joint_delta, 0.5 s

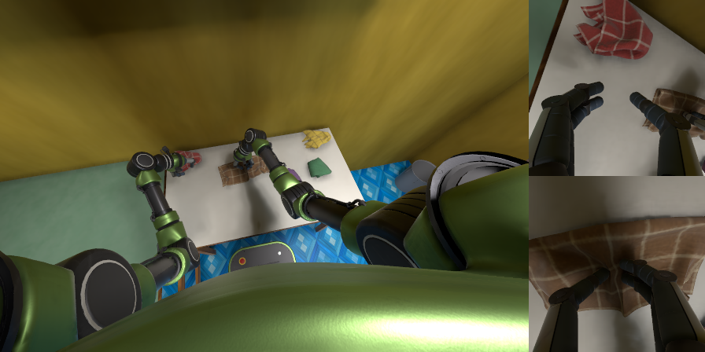R joints -16 25 64 39 -82 98, 589 0 18, 1 -1 -100, 9 -100 1, 15, tips 0 -20 145, 12 12 147, -12 13 147. L joints 18 8 102 47 -90 97, 573 276 117, 29 -4 -96, 35 -93 14, 36, tips 0 27 146, 12 -26 146, -12 -26 147. Torso joints 647. Base. Head -11 63. Camera 95 -12 853, 45 -9 -89, -19 -98 0

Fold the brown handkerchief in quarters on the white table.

R499498497501502499492t500499500i500490499m500491499 L500500500500500500501t500500500i500499500m500500500 B500500500 E500500
